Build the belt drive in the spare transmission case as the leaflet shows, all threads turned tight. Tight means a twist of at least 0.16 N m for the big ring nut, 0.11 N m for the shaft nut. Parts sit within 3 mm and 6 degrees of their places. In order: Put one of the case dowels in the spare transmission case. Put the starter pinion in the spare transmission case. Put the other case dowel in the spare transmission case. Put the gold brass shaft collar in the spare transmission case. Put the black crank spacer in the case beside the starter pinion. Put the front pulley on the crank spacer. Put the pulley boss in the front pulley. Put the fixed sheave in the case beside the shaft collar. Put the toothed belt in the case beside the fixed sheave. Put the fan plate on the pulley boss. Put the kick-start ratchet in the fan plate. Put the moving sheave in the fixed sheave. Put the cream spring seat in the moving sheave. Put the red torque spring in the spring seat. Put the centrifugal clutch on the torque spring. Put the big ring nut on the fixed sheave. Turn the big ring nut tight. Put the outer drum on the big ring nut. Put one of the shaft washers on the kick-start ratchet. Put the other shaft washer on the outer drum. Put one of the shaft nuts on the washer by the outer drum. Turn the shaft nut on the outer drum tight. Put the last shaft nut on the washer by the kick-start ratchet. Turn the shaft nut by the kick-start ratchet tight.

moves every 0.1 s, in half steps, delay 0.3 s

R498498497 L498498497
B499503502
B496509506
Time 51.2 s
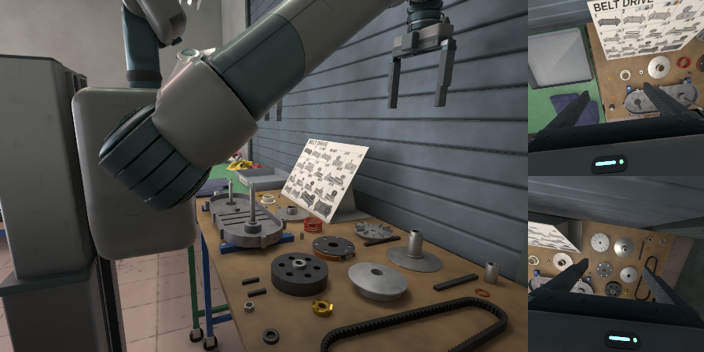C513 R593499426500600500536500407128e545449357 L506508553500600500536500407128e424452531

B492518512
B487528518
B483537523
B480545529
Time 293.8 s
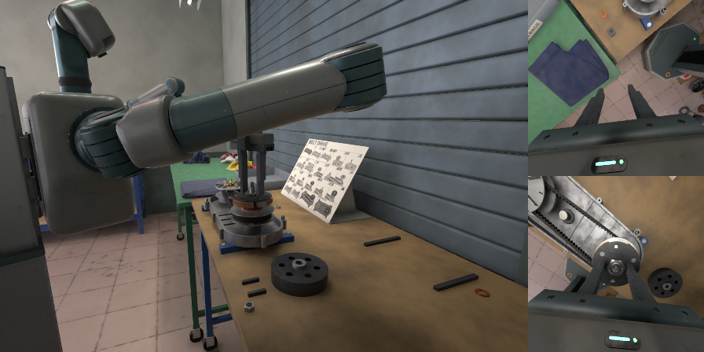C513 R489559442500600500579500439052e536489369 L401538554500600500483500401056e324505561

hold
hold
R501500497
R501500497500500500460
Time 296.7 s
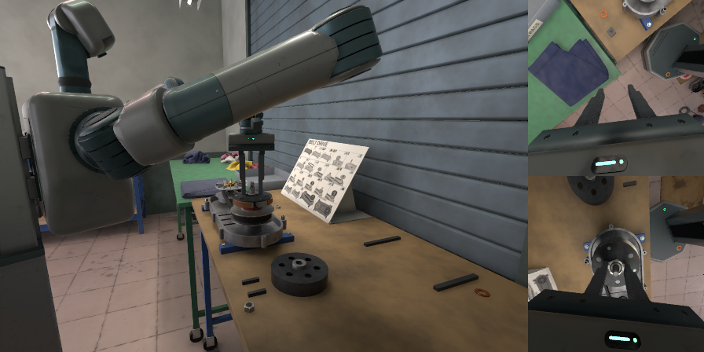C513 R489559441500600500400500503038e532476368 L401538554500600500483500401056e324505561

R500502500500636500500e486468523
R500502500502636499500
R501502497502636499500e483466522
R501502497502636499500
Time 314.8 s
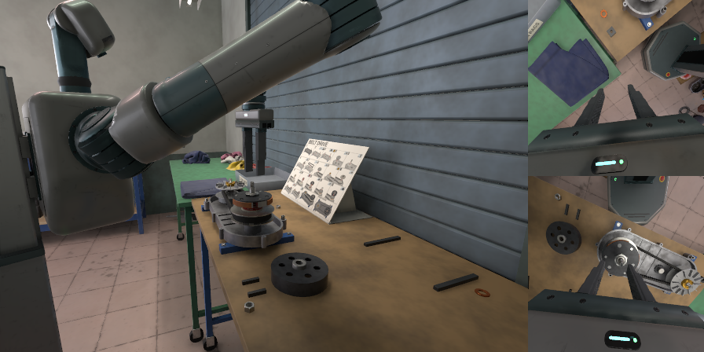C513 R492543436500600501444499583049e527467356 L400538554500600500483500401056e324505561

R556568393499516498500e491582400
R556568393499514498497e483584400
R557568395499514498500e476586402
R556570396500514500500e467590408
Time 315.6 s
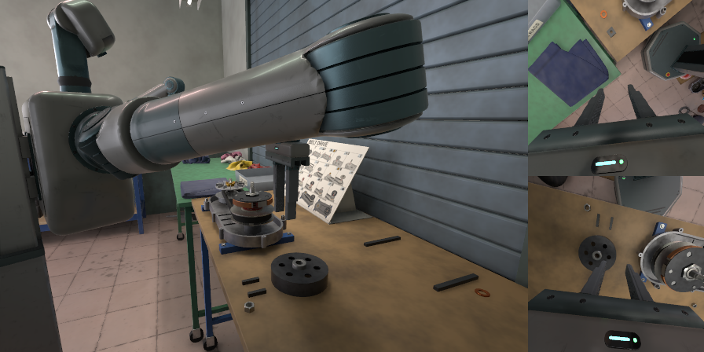C513 R512564401499600501460499591046e522498314 L401538554500600500483500401056e324505561

R506554487499502498500
R501538495
R501524497
R501516497
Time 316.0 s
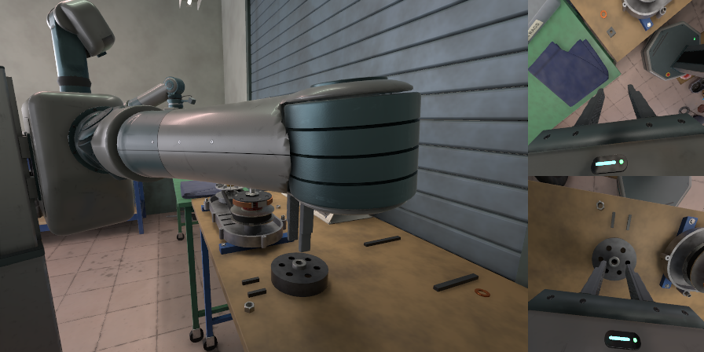C513 R518575390499600501465499594046e516511303 L401538554500600500483500401056e324505561

hold
hold
hold
hold
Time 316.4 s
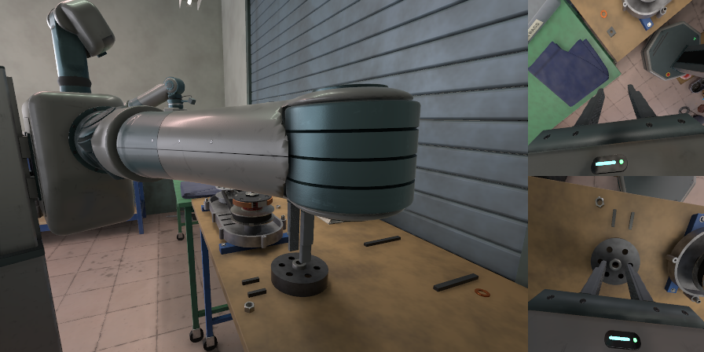C513 R518582390499600500465500594046e516512303 L401538554500600500484500401056e324505561

R501514497
R502526496
R501530495
R502524496
R501518497
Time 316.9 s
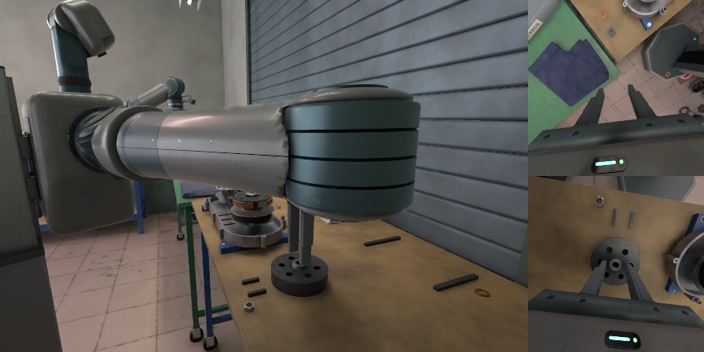C513 R518583390500600500465500594046e516512303 L401538554500600500483500401056e324505561

R501512497e517496520
hold
hold
hold
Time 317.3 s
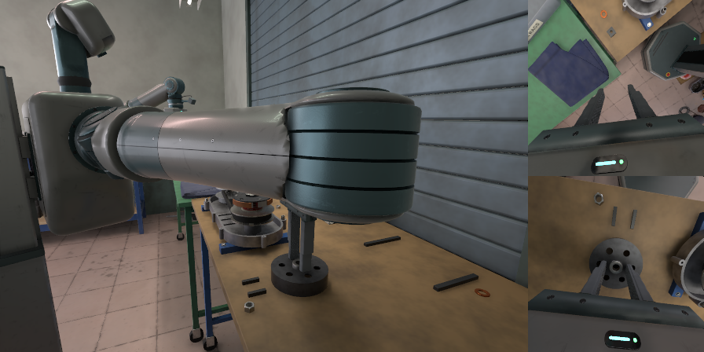C513 R518587390499600500465500594046e516513303 L401538554500600500483500401056e324505561

R500502496500500500460
R500502496500500500460
R501502497500500500468
hold
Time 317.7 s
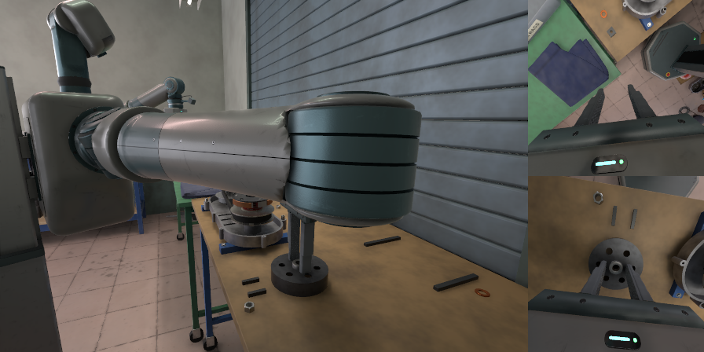C513 R518587390499600500465500594046e516514303 L401538554500600500483500401056e324505561

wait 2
R501474497
R499442498
R494404506
R487378517
R477376540
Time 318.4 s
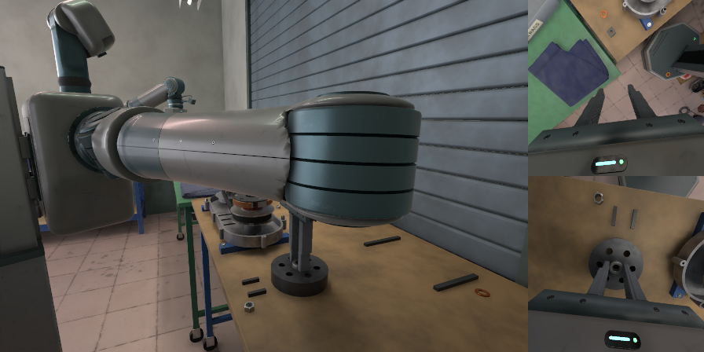C513 R518587390499600500465500594031e516514303 L401538554500600500483500401056e324505561

R467382560
R456396578e556402607
R450402587e551392621
R448406591e541386625
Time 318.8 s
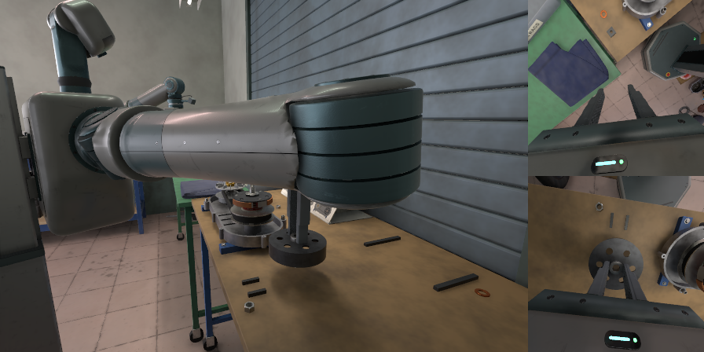C513 R517572392499600500465500594031e518509306 L401538554500600500483500401056e324505561

R446408592e532388628
R446408592e521392630
R446410592e511396629
R446408592e501400628
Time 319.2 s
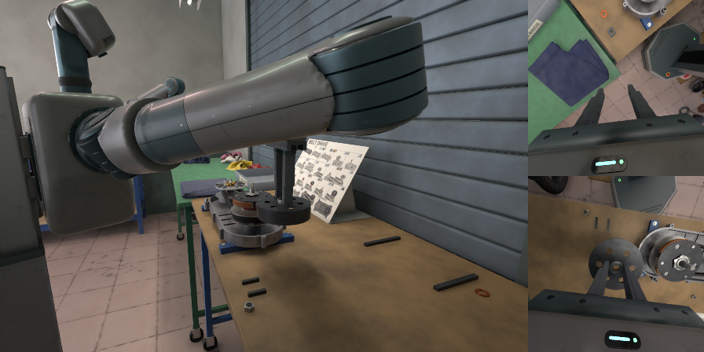C513 R510554405499600499465500594031e526493322 L401538554500600500483500401056e324505561

R446410592e492404629
R445420594e486412630
R447444593e485428629
R458504573e496466608
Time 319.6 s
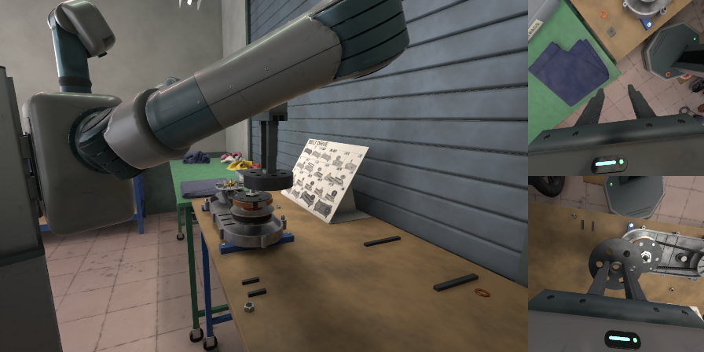C513 R500537423499600499465501594031e528476341 L401538554500600500483500401056e324505561

R472562543e510504581
R489592516e519528554
R498588501e520532540
R500564496e516526530
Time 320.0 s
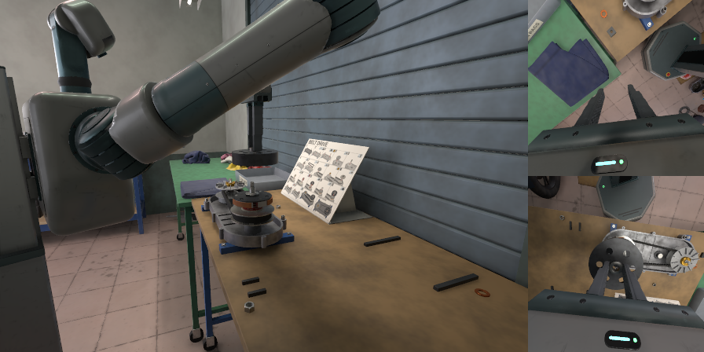C513 R491527439500600499465501594031e526463360 L400538554500600500483500401056e324505561

R499540494e509516527
R498522497e506510522
R500512496e504506521
Re501502521
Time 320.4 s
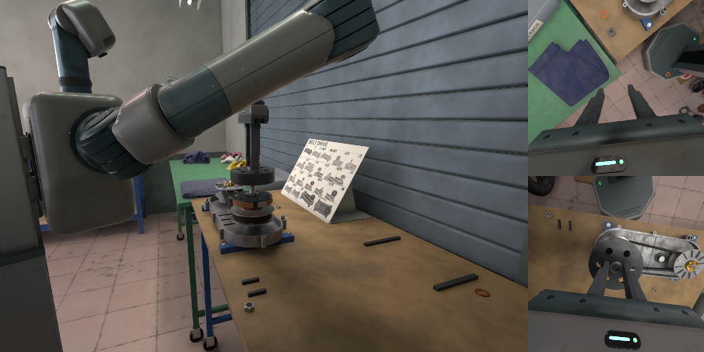C513 R490542442499600500465500594031e529468364 L401538554500600500483500401056e324505561

hold
hold
hold
R498498497
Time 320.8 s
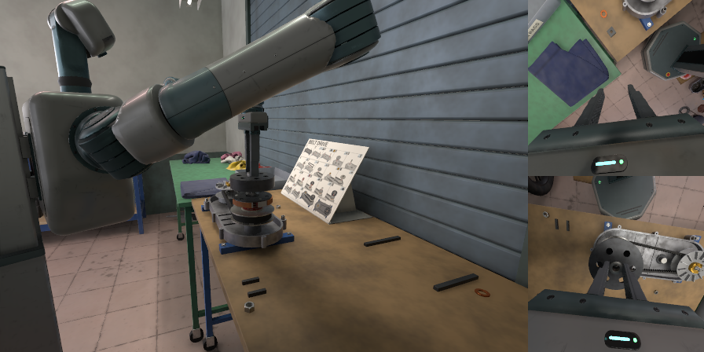C513 R489545442500600500465500594031e530470365 L401538554500600500483500401056e324505561

R498500497
R497504495502500499500
R498508497
R498510497
R500512496
R500510496
